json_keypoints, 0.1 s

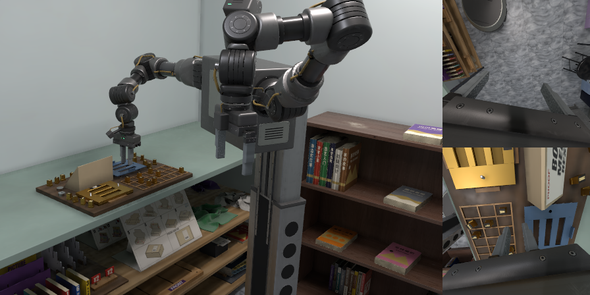R 328 -470 99, 2 -2 -100, 55 -83 3, 25. L 383 504 420, 0 0 -100, 0 100 0, 110. Base. Camera 888 1362 762, -46 -84 -30, -88 47 4
{"right": {"points": [326.2, -467.7, 219.4, 316.0, -451.8, 98.7, 340.9, -489.2, 100.1]}, "left": {"points": [382.9, 503.8, 540.1, 382.8, 568.8, 420.1, 382.9, 438.8, 420.1]}, "base": [0.0, 0.0, 0.000]}

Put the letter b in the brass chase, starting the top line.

{"right": {"points": [271.9, -507.0, 219.4, 259.1, -490.6, 99.1, 286.9, -526.0, 99.7]}, "left": {"points": [382.7, 504.2, 539.9, 382.7, 569.3, 420.0, 382.8, 439.3, 419.9]}}
